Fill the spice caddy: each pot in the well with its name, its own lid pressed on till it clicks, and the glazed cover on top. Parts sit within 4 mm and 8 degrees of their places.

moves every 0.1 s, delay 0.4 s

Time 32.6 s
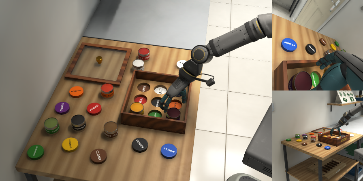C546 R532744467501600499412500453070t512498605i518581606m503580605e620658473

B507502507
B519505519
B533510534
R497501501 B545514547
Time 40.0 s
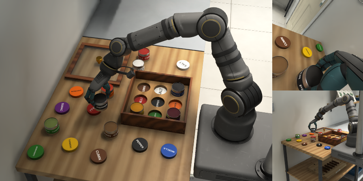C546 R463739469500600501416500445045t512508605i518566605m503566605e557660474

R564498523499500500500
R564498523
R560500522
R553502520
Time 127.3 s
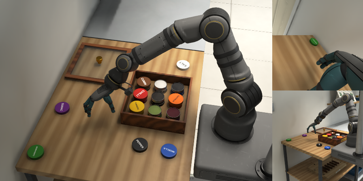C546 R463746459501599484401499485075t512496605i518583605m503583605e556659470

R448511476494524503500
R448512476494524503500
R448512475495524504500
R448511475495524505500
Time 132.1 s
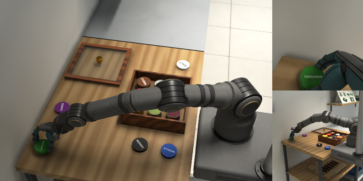C546 R413763436471591470420495560051t512506604i518570605m504569605e522695432

R565477523500473501500
R565477524500474500500
R564477526500474500500
R564478526499474500500
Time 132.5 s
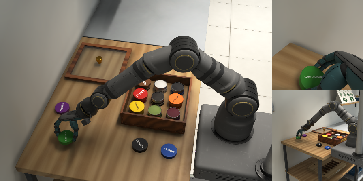C546 R436758444482591463407496536051t512506604i518570605m504569605e532673454

R564479527499474500500
R565480527499475500500
R565480527499475500500
R565480527499475499500t503522498i499486498
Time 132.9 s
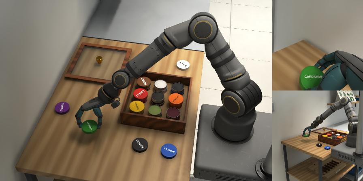C546 R457751450492592461400495508051t512506604i518570605m504569605e549667478

R565480527499475499500
R565481526499475499500
R565484526499475499500
R565489526499475499500
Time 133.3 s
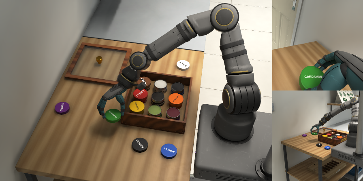C546 R478745458502592460402494481051t512506604i518570605m504569605e568668492

R558500524499478499500
R546514519498483499500t500523497
R530523513499489499500
R516525507499494499500
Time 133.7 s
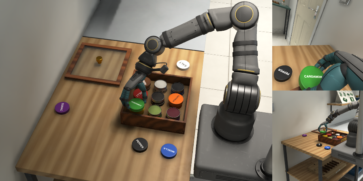C546 R499739466513592463411494455051t514506605i518570605m504569605e585670496

R507519503
R502511501500499499500
hold
hold
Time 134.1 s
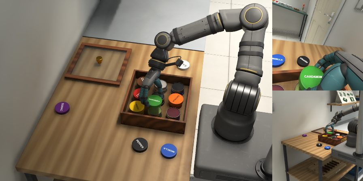C546 R513743471520592465421494439051t513506605i518570605m504569605e595673498

R499500501
hold
R499501500500500499500
R496507498504500496500
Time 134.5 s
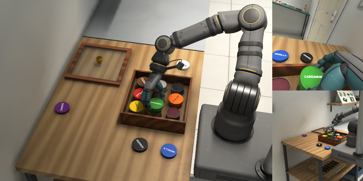C546 R514747472521591465422495438051t513506604i518570605m504569605e594675500

R492514496507500493500
R492516495508500492500
R494514497506500493500
R498508499
R501504501
R502502502500500501500
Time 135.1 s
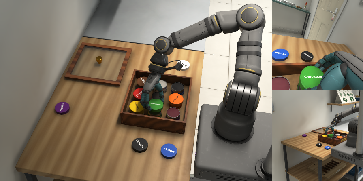C546 R514748472523591467422497438051t513506604i518570605m504569605e592674499

R503502503498500503500
R503503503495500506500
R502505502493500509500
R501504501493500508500
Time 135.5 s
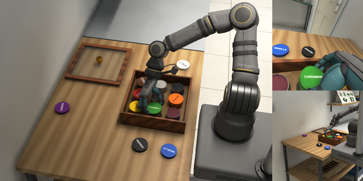C546 R513753471530591473422507438051t513506604i518570605m504569605e587673499

hold
hold
hold
hold
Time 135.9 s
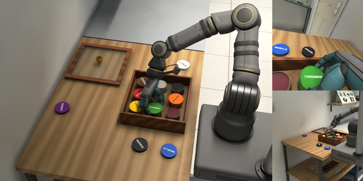C546 R514754471525592469422501438051t513506604i518570605m504569605e590675500

hold
R500502500t501527496i499483498m501491499
R500504500t502540489i499474494m501487497
R500506500t503544487i499471493m500485496
R499507500t504545486i499470492m500484496
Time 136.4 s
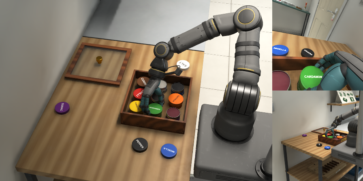C546 R513754471521591465422494438051t513506604i518570605m504569605e592678502

R499509500
R499511500
hold
hold
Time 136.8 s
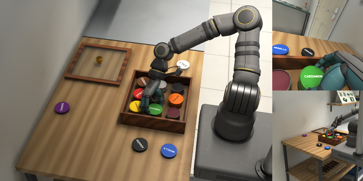C546 R514755471521591465422494438050t512507604i518570605m504569605e592679502

hold
R500505500t501535492i499477496m500488498
R500501499t500512499i500492499m500496499
R500499499t499499500i500501500m500500501
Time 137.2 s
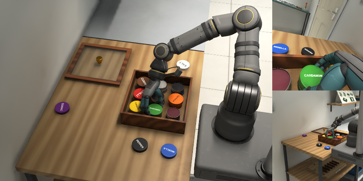C546 R513756472521591465422494438049t514507605i519570605m504568605e591679503

R500499499t499499500i500501500m500501500
R500497500t499499500i500502500m500502500
R500492500t500499500i500502500m500502500
R500481500t500495499i500505500m500506500
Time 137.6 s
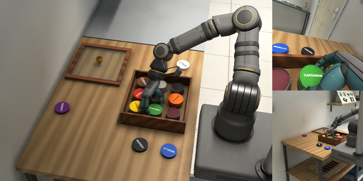C546 R513756472521592466422495438051t515506604i519570605m504569605e591679503

R497469500500501500500t499491499i499510500m500511500
R487458502502504501500t499490499i499511500m499512500
R474454503503508502500t499494500i499507500m499508500
R458466505505514502500t499499501
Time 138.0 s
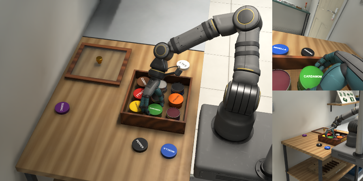C546 R513754471521591466422495438056t514503604i519573605m504571605e591679502

R445483507506519503500i500499500
R436500508507522503500
R433510509508523503500
R431515509509523503500
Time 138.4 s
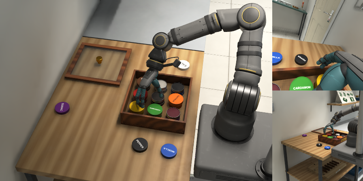C546 R509742472518593467419495442077t513494604i518584605m503583605e593673498

R431517509510523503500
R431518509510524502500
R431519509510524502500
R430519509510524501500
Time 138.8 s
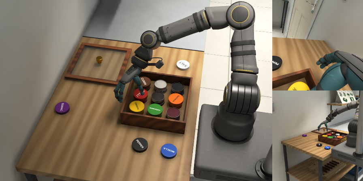C546 R489741475509595471408497462075t513495605i518583605m503583605e582669496

R430518509510524500500
R430518509510524500500
R430517509510524499500
R430518510510523499500
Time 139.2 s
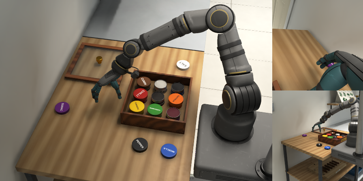C546 R467747478501598479401498486075t513495605i518583605m503583605e565668491

R431518509510523498500
R438518508510520498500
R448518505509517499500
R465517503507512499500
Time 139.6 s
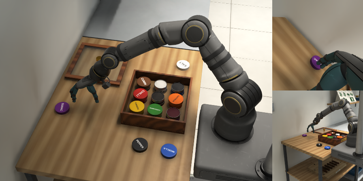C546 R445753481499599488401500512075t513495605i518583605m503583605e545671480

R479516502
R491512501
hold
R499503501
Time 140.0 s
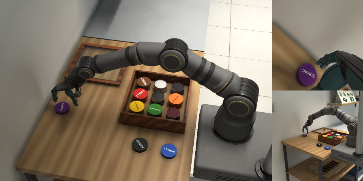C546 R426758484500600497405501533075t513495605i518583605m503583605e527685467

hold
hold
hold
R500507501t500504500i500495500m500494500
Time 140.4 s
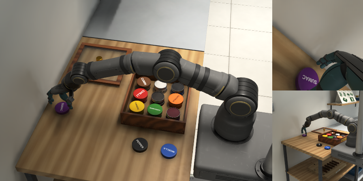C546 R422762484500600500407500536075t513495605i518583605m503583605e522694464

R500514502
R501515502t500504500i500495500
R501511501t500503500i500495500m500495500
Rt500504500i500495500m500495500
Ri500495500m500495500
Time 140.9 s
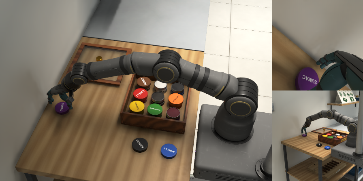C546 R422762484500600500407500536073t513496605i518582605m503583605e522694464

Rt500504500i500495500m500495500
Rt500503500i500495500m500495500
Rt500504500i500495500m500495500
Rt500499500i500501500m500495500
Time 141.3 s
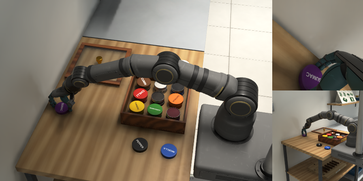C546 R422766485500600500407500537061t513501605i518575605m503575605e522696464

Rt500501500i500499500m500500501
Rt500509500i500495500m500499500
Rt500518499i500489499m500496499
R500500501t501523498i499486498m500494498
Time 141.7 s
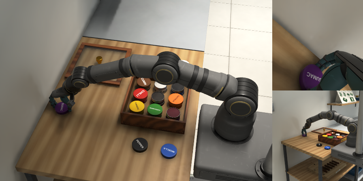C546 R423767485500600500407500536055t513503605i518571605m503570605e522696464

R501498499500501500500t501521498m500493498
R504493497t501522498i499485498m500491499
R512489490500503500500
R523487481500504500500
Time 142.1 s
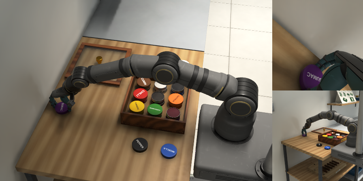C546 R423767485500600500407500536052t513505605i518570605m503569605e522696464

R535485471500507500500
R545484463500509500500
R552483458500510500500
R556482455500511500500
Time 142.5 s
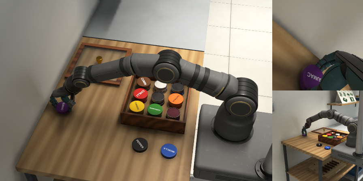C546 R424765483500600500408500538051t513505605i518569605m503568605e522694463

R558482455500511500500
R558482454500512499500e543464458
R558483454500512499500e545469464
R557483453500512499500e546472470
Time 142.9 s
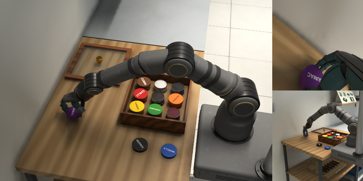C546 R438760471499600500411499546051t513505605i518569605m503568606e529677452

R557483453500511499500e547475476
R557483453500511499500
R557483454500511499500
R556483454500511500500
